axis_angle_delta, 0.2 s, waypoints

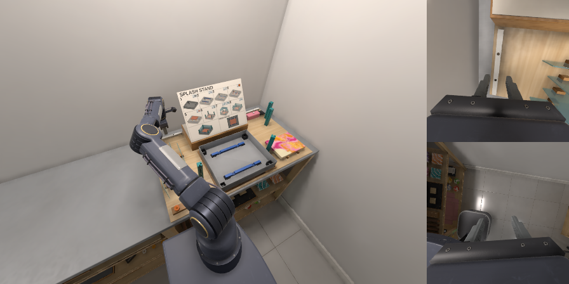R 367 -329 262, 25 7 -97, 26 -96 0, 60. L 7 837 99, -1 15 -99, 4 -99 -15, 36. Base. Head 65 47. Camera 4 75 731, 29 62 -73, 91 -42 0

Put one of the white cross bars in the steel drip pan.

right position: 0.0 0.0 0.0; rotation: 0.75 0.49 -0.45 0.1
left position: 0.1 0.2 -0.5; rotation: 0.98 -0.15 0.12 0.4
base: 0.0 0.0 0.0
